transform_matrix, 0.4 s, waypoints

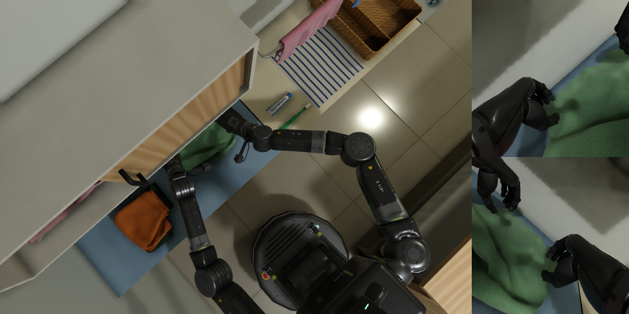R 753 -113 24, 41 10 -91, 88 21 42, 28, tips 15 26 124, 21 69 125, 4 69 125, -13 70 122, -28 71 109. L 807 84 24, 41 -10 -91, -88 21 -42, 29, tips 15 -25 124, 21 -70 125, 4 -69 125, -13 -71 121, -27 -72 109. Base. Camera 507 26 1179, 9 -8 -99, -67 -74 0
right matrix: -0.231 0.882 0.411 0.753 0.973 0.211 0.096 -0.113 -0.002 0.422 -0.907 0.024; gripper: 0.028; thumb: 0.015 0.026 0.124; index: 0.021 0.069 0.125; middle: 0.004 0.069 0.125; ring: -0.013 0.070 0.122; little: -0.028 0.071 0.109
left matrix: -0.232 -0.881 0.413 0.807 -0.973 0.210 -0.098 0.084 0.000 -0.424 -0.905 0.024; gripper: 0.029; thumb: 0.015 -0.025 0.124; index: 0.021 -0.070 0.125; middle: 0.004 -0.069 0.125; ring: -0.013 -0.071 0.121; little: -0.027 -0.072 0.109
base: 0.000 0.000 0.000

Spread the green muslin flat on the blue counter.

right matrix: -0.232 0.882 0.409 0.750 0.973 0.211 0.096 -0.113 -0.001 0.421 -0.907 0.022; gripper: 0.031; thumb: 0.015 0.023 0.124; index: 0.021 0.068 0.125; little: -0.027 0.071 0.109
left matrix: -0.231 -0.882 0.411 0.806 -0.973 0.209 -0.098 0.085 0.000 -0.422 -0.906 0.022; gripper: 0.031; thumb: 0.015 -0.023 0.124; middle: 0.004 -0.070 0.126
base: 0.000 0.000 -0.001
